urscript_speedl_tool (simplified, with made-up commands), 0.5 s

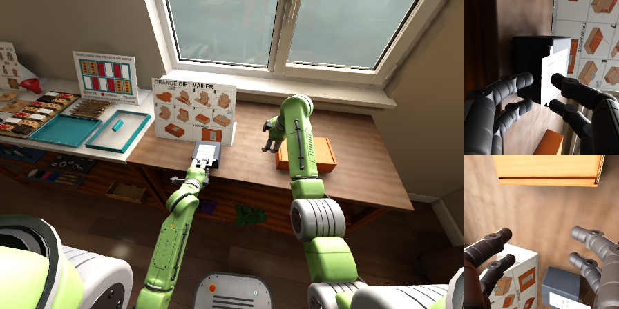R 156 558 532, -14 91 38, -9 37 -92, 69, tips 18 -43 147, 18 42 147, -18 43 147, -18 -43 147. L -126 625 439, 9 47 88, 4 -88 47, 20, tips 18 18 146, 18 -18 146, -18 -18 146, -18 18 146. Base. Head 5 51. Camera 708, 0 78 63, 100 0 0

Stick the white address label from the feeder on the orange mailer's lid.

right: speedl(in_tool([0.000, 0.000, 0.000, 0.00, 0.00, 0.00]), a=5)
right: rq_move(115)
right: set_thumb([0.000, 0.000, 0.000])
right: set_index([0.000, 0.000, 0.000])
right: set_middle([0.000, 0.000, 0.000])
right: set_ring([0.000, 0.000, 0.000])
left: speedl(in_tool([0.000, 0.011, 0.030, 0.00, 0.00, 0.00]), a=5)
left: rq_move(216)
left: set_thumb([0.000, -0.001, 0.002])
left: set_index([0.000, 0.000, 0.002])
left: set_middle([0.000, 0.001, 0.001])
left: set_ring([0.000, -0.001, 0.002])
set_base([0.000, 0.000, 0.000])
set_head([0.00, 0.00])
